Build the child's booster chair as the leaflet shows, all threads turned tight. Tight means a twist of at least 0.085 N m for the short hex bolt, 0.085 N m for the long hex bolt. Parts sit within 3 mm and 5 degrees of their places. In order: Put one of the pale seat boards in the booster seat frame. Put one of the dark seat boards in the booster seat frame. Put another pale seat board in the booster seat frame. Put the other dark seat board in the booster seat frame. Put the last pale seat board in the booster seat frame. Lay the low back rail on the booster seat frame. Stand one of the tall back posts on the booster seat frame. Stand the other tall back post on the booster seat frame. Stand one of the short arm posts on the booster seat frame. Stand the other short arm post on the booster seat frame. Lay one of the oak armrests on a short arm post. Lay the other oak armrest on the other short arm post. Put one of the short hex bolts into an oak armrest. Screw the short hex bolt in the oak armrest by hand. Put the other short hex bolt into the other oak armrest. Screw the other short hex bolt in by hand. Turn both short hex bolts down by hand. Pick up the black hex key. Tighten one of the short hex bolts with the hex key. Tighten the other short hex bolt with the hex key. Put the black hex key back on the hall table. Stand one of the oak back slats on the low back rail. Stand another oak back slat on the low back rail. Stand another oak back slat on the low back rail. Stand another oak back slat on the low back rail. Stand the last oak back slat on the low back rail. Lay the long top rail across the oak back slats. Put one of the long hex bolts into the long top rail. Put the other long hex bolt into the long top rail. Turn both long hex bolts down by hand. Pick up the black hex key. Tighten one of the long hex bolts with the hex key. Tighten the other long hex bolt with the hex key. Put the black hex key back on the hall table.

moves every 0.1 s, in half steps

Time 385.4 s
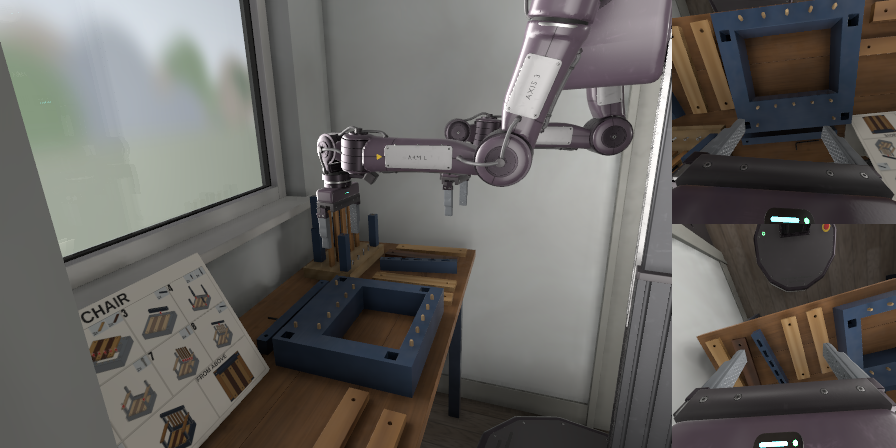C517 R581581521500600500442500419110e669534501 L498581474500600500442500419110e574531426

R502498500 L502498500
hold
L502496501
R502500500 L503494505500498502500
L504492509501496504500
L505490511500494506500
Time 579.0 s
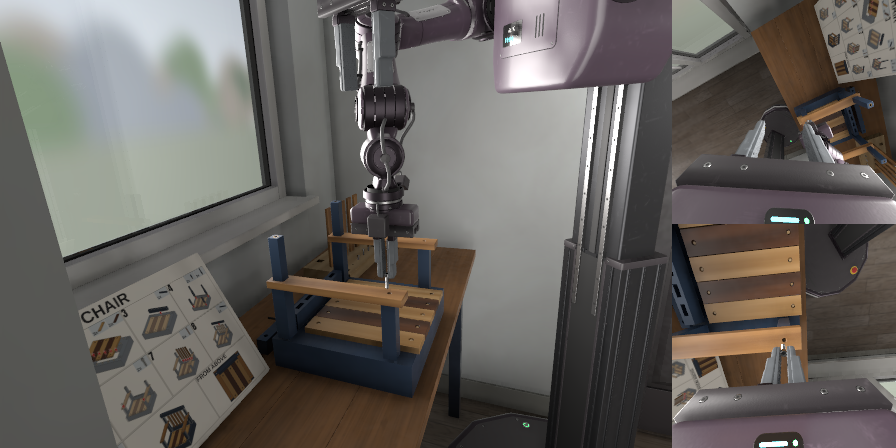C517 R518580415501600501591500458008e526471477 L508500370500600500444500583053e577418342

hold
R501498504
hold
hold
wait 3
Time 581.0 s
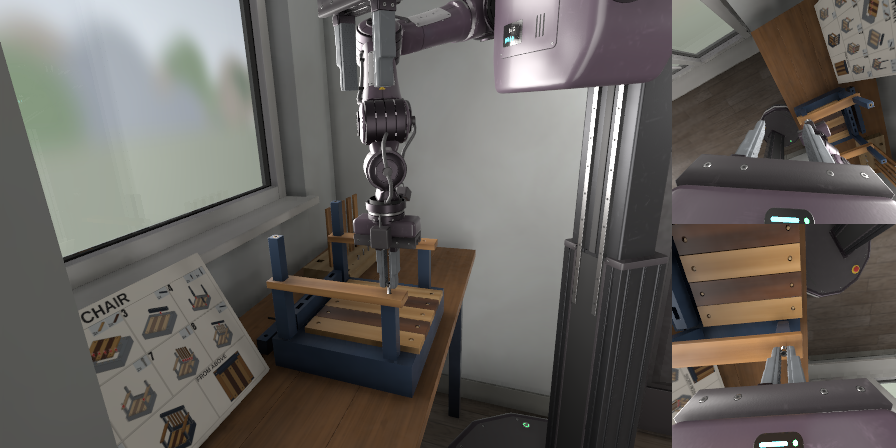C517 R519586415500600500591500458008e526474477 L508500370500600500444500583053e577418342

R502508501
R502508501
R502508501
hold
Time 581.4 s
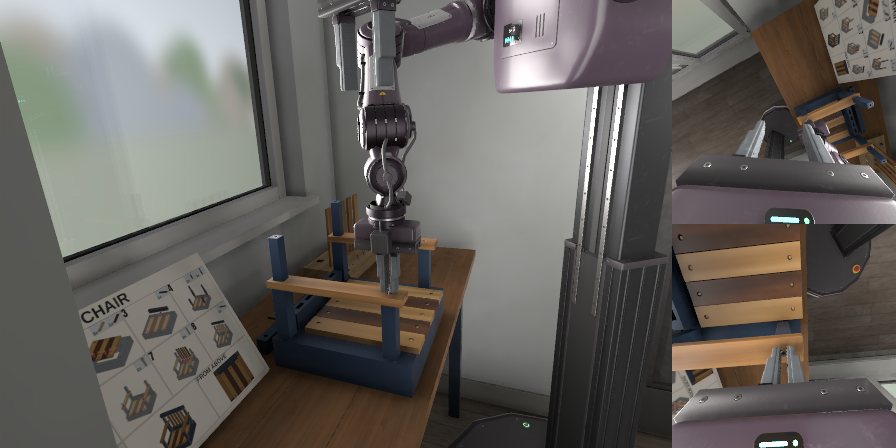C517 R519588415500600500591500458008e527476476 L508500370500600500444500583053e577418342

hold
R501500504500500502510
hold
hold
hold
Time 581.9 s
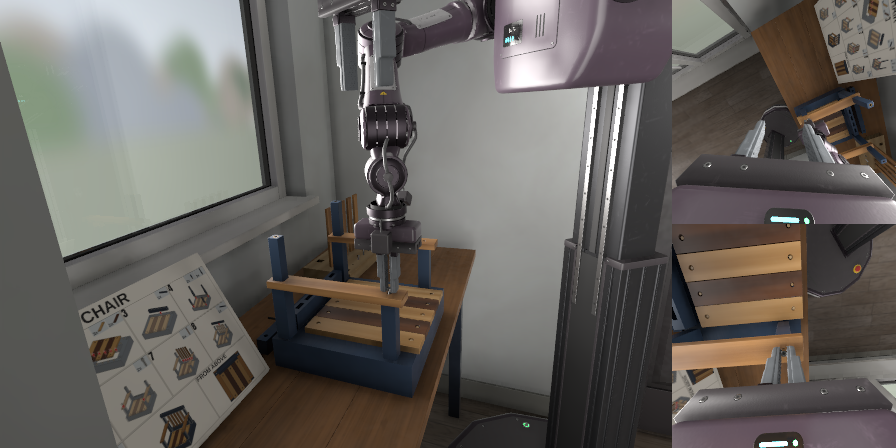C517 R519588415500600500591500458012e527476476 L509500370500600500444500583053e577418342

hold
hold
R503498503500498500500
R503498503500490500500
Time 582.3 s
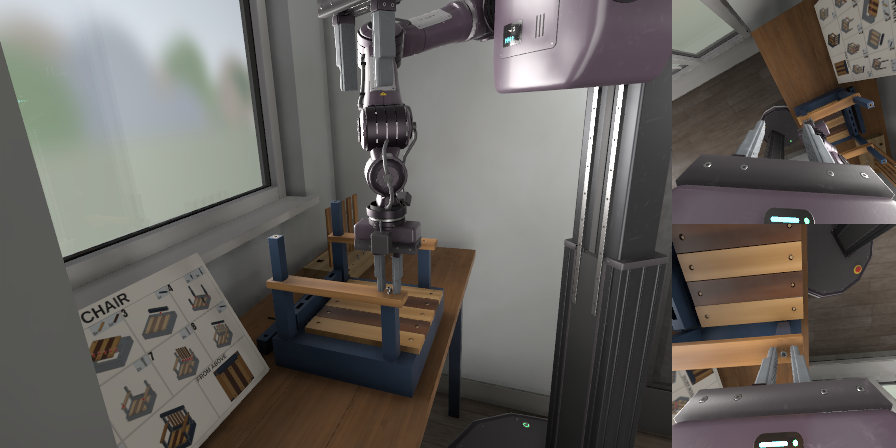C517 R519588415500600500591500458018e527476476 L508500370500600500444500583053e577418342

R500496502498478500500e500488492
R500496502498466500500
R501498504500454500500e501500496
R503498503500432500500e501506496
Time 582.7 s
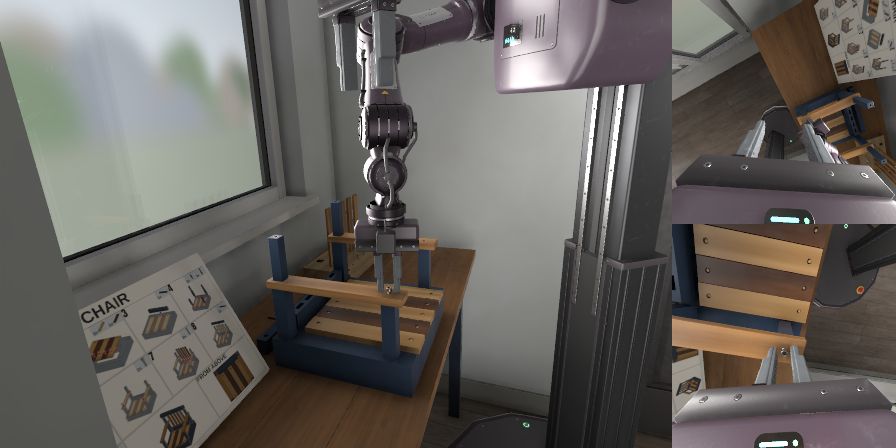C517 R518588415500600500599500489018e527474475 L509500370500600500444500583053e577419342

R503498503500412500500e502500491
R500498502500404500500e503502495
R502500501500402500500e503506497
R503500503500400500500e503504495
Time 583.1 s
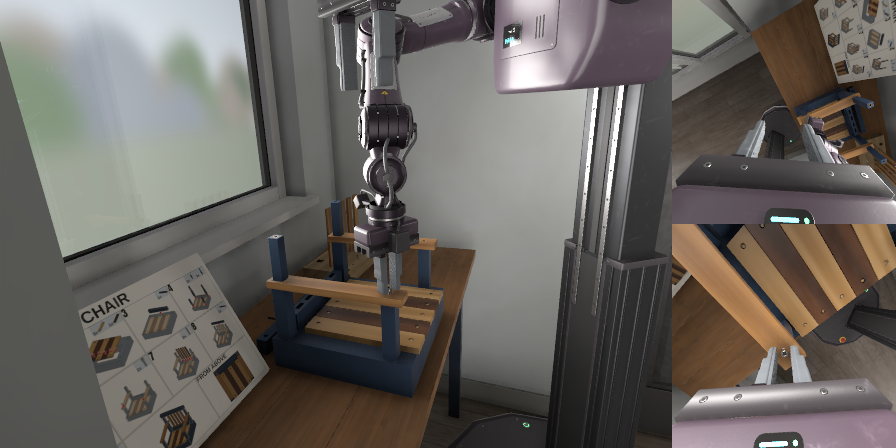C517 R518588415500600500581500559018e527474475 L508500370500600500444500583053e577419342

R503498503500400500500e502502493
R502498501500400500500e503504495
R500498502498400500500e501502496
R501498504498402500500e500502500
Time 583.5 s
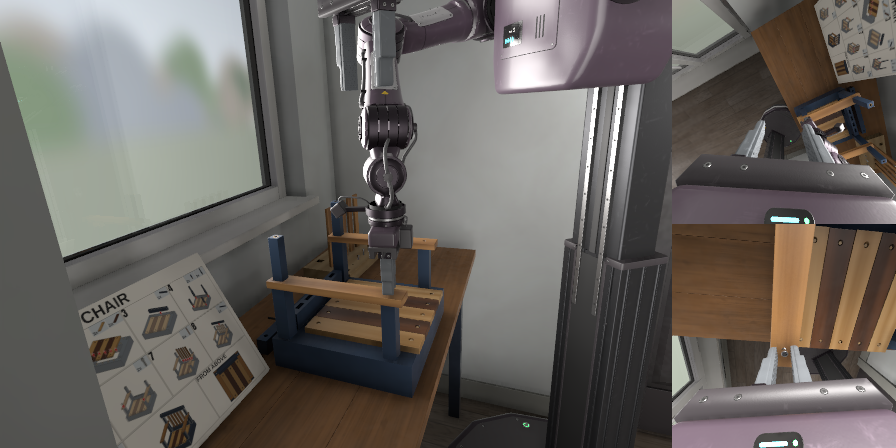C517 R518588415500600500517500598018e527474475 L508500370500600500444500583053e577419342

R501498504500400500500e503504495
R503498503500400500500e503502495
R502498501500400500500e503504497
R502498501500400500500e503504495
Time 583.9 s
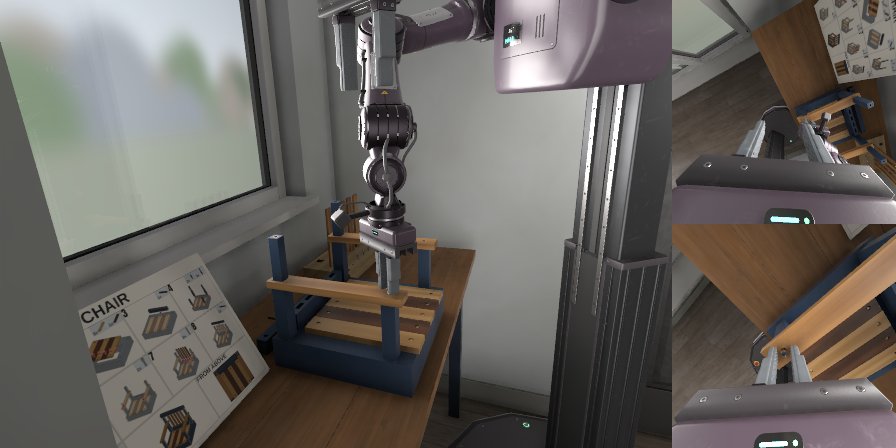C517 R518588415501600501444500583018e527474475 L508500370500600500444500583053e577419342

R503498503500400500500e502500493
R501498504498402500500e500500500
R501500504498404500500e500506502
R503500503500420500500
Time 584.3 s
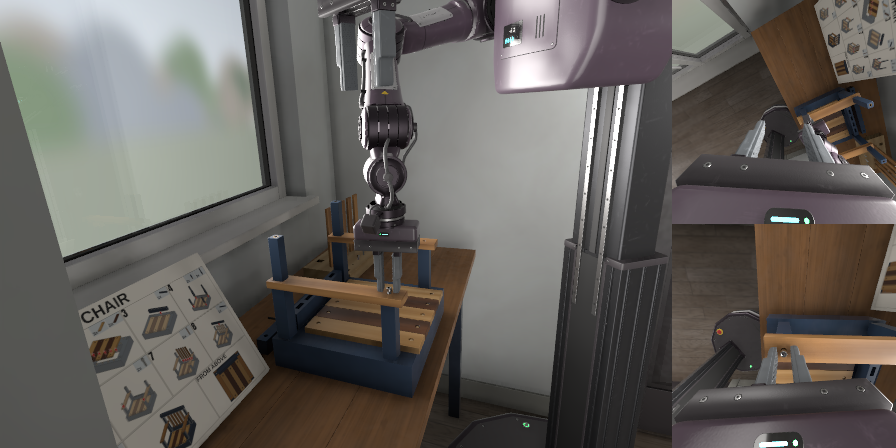C517 R519588416500600500403500525018e527474475 L508500370500600500444500583053e577419342

R502498501500440500500e503502495
R502496501500466500500
R501498504
hold
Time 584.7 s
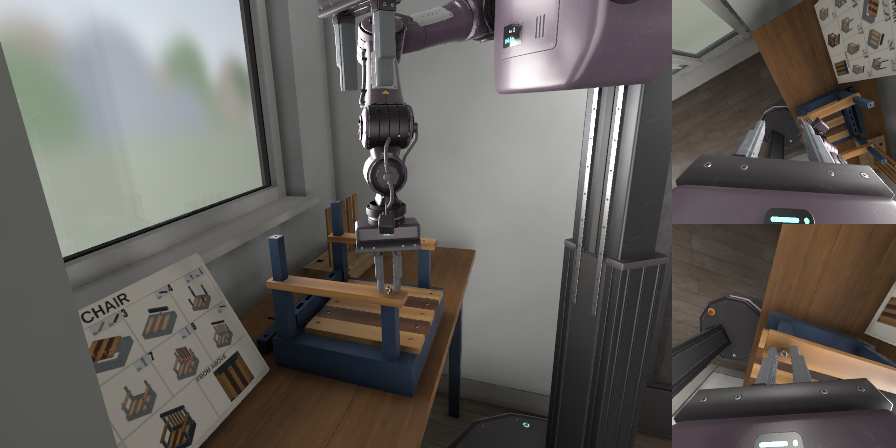C517 R518588415500600501400500503018e527474475 L508500370500600500444500583053e577419342

hold
R503500503500500500482
hold
hold
hold
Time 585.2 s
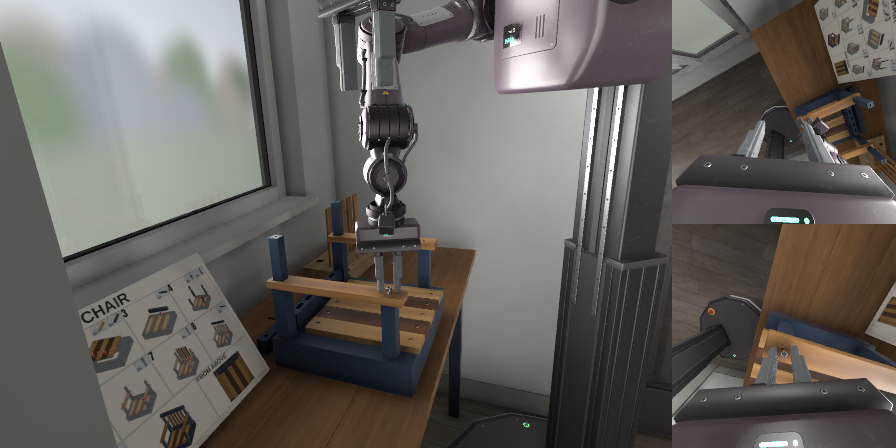C517 R519588416500600501400500503018e527474475 L508500370500600500444500583053e577419342

hold
hold
R502498501498504500500
R502498501498520500500
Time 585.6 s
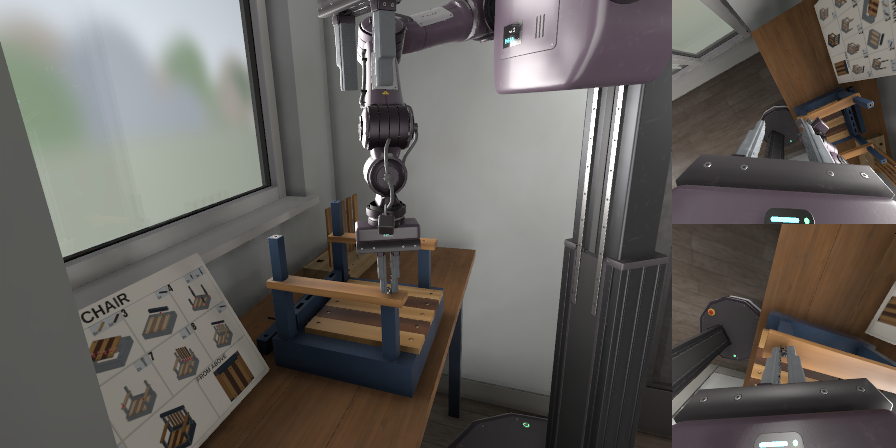C517 R519588415500600500400500505009e527474475 L508500370500600500444500583053e577419342

R502498501500540500500
R501498504500566500500
R501498504500586500500
R501498504500594500500
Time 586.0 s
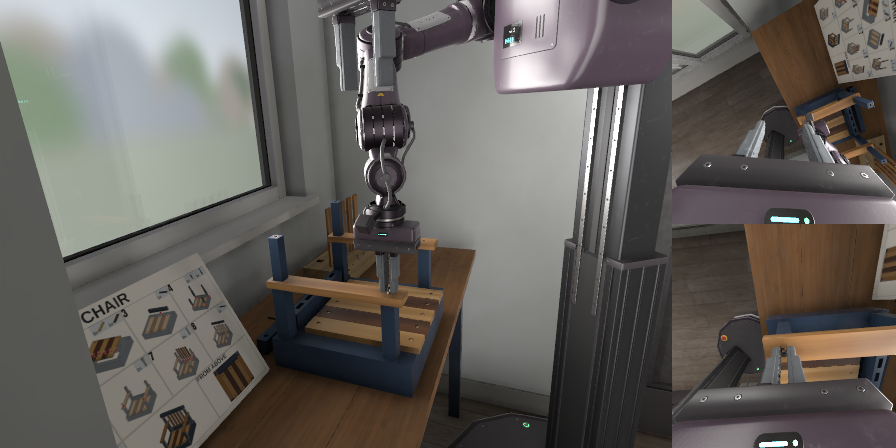C517 R518588415501600500413500550009e527478478 L508500370500600500444500583053e577419342

R503498503500598500500
R503498503500598500500
R502498501500598500500
R502498501500596500500
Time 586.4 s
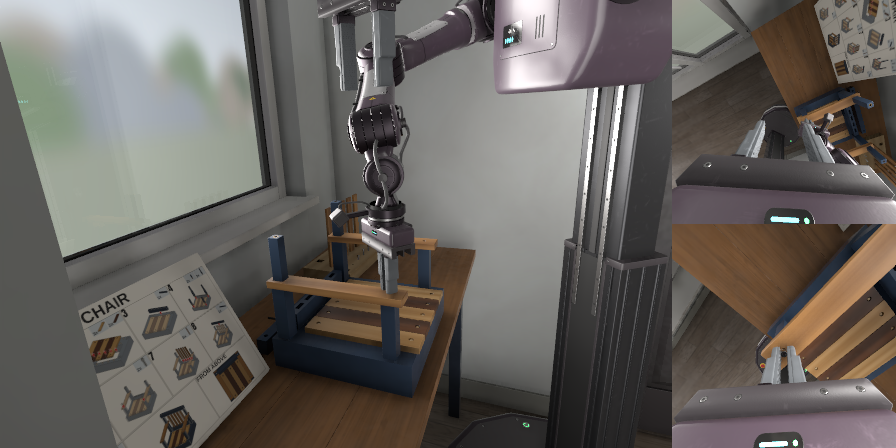C517 R518588416501600500462500592009e528485481 L508500370500600500444500583053e577419342

R502498501500596500500
R502498501500598500500
R502498501500598500500
R503498503500598500500
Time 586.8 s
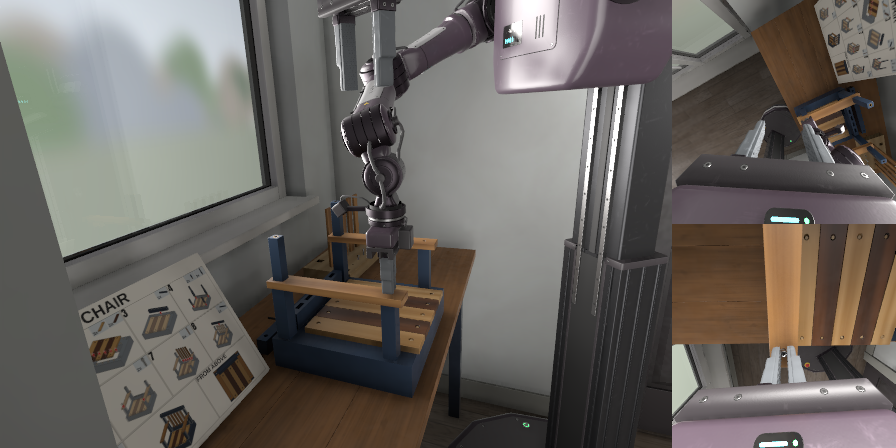C517 R519588415500600500543500590009e530492483 L508500370500600500444500583053e577419342

R501498504500598500500
R500498502500596500500
R502496501500596500500
R503498503500598502500e510516499
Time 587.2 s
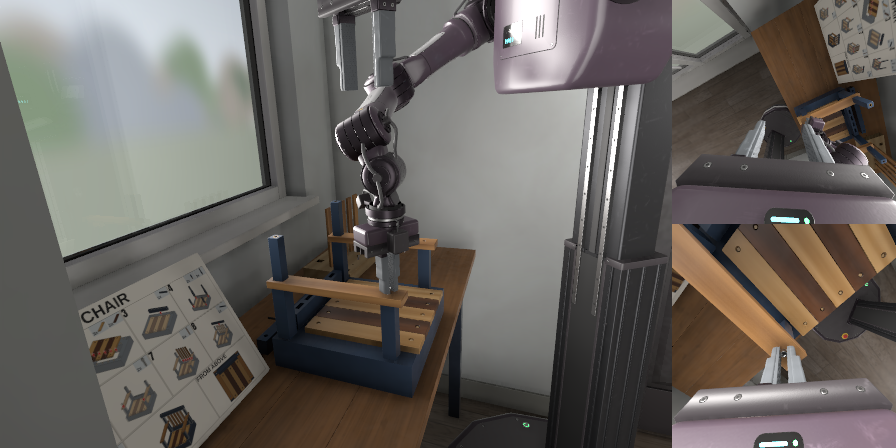C517 R518588415500600500593500537009e533497485 L508500370500600500444500583053e577419342

R503498503500598500500
R502498501500598500500
R502498501500596500500
R502496501500578500500
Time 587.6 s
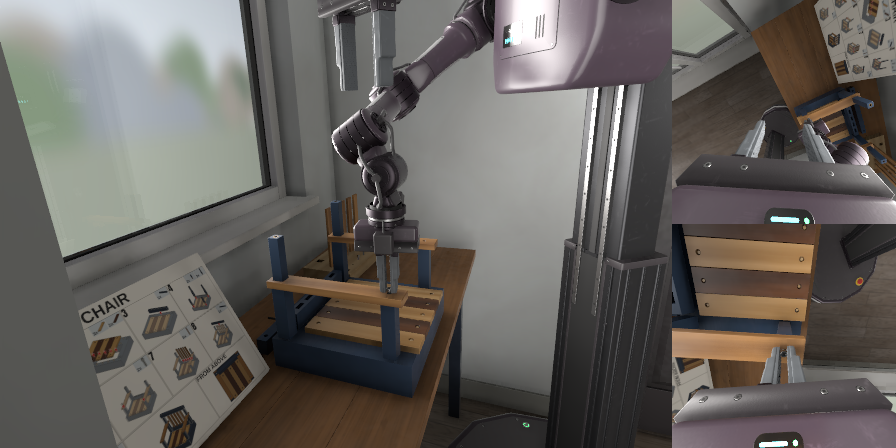C517 R518588415500600500593500463009e535502485 L508500370500600500444500583053e577419342

R503496503500556500500
R503498503500532500500
hold
hold
